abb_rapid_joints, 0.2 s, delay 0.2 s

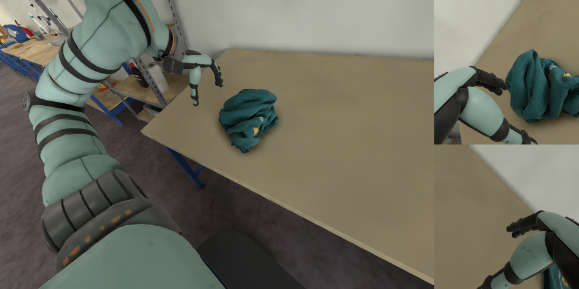R joints 143 60 -70 120 -120 119 -129, 401 -52 323, 0 0 -100, 100 0 0, 81, tips 13 -10 103, 18 89 104, 3 90 105. L joints 4 97 48 134 125 -104 82, 404 322 215, 0 0 -100, -100 2 0, 77, tips 13 6 104, 18 -84 105, 3 -85 105. Torso joints 134. Base. Head 42 42. Camera 196 57 430, 35 50 -80, 64 -74 -19
T_ROB_R: MoveAbsJ [143.1,60.3,-70.4,119.7,-119.5,119.3,-128.6], vmax, fine, tool0;
T_ROB_R: g_MoveTo 80.6;
T_ROB_R: Set_thumb [12.6,-10.3,103.3];
T_ROB_R: Set_index [17.8,89.0,104.3];
T_ROB_R: Set_middle [3.4,89.6,105.3];
T_ROB_L: MoveAbsJ [3.9,97.1,47.9,134.3,124.6,-103.7,81.9], vmax, fine, tool0;
T_ROB_L: g_MoveTo 77.5;
T_ROB_L: Set_thumb [12.9,5.8,104.3];
T_ROB_L: Set_index [17.7,-83.7,105.4];
T_ROB_L: Set_middle [3.5,-84.8,105.3];
Set_torso [133.6];
Set_base [0.0,0.0,0.0];
Set_head [42.0,41.9];

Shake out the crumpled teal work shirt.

T_ROB_L: MoveAbsJ [4.7,102.1,36.4,140.3,112.5,-86.3,77.4], vmax, fine, tool0;
T_ROB_L: g_MoveTo 51.1;
T_ROB_L: Set_thumb [12.9,-10.4,104.6];
T_ROB_L: Set_index [17.7,-71.2,105.6];
T_ROB_L: Set_middle [3.5,-74.2,105.3];
